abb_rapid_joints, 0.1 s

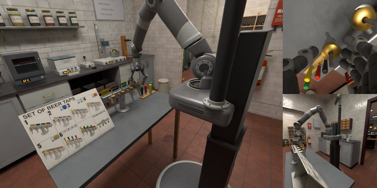R joints -20 33 -30 107 8 54 -79, 587 -40 1018, 1 0 -100, 74 68 1, 49, tips 0 -37 176, 30 34 178, 0 35 178, -30 35 178. Torso joints 845. Base. Camera -190 668 1392, 66 -62 -42, -70 -71 -6
MoveAbsJ [-20.0,32.7,-30.4,106.7,8.1,53.6,-78.8], vmax, fine, tool0;
g_MoveTo 48.7;
Set_thumb [0.0,-36.9,175.7];
Set_index [30.3,34.5,177.9];
Set_middle [0.0,35.1,177.7];
Set_ring [-30.3,34.6,177.8];
Set_torso [845.2];
Set_base [0.0,0.0,0.0];

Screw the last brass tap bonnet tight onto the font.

MoveAbsJ [-15.0,31.5,-24.0,106.4,3.0,52.8,-101.0], vmax, fine, tool0;
g_MoveTo 48.3;
Set_thumb [0.0,-37.1,175.5];
Set_index [30.3,34.6,177.8];
Set_middle [0.0,35.4,177.6];
Set_ring [-30.3,34.4,177.8];
Set_base [-0.1,0.0,0.0];
